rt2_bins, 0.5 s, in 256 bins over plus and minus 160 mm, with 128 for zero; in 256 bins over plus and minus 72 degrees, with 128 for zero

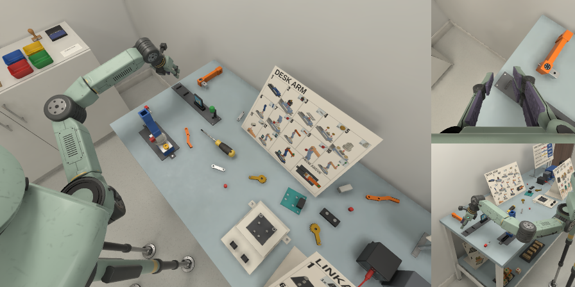R 911 55 98, 51 1 -86, 6 -100 3, 38. Base. Camera 195 -415 795, 47 18 -86, 28 -96 -5

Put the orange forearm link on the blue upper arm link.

0 178 42 128 130 123 79 174 128 128 128
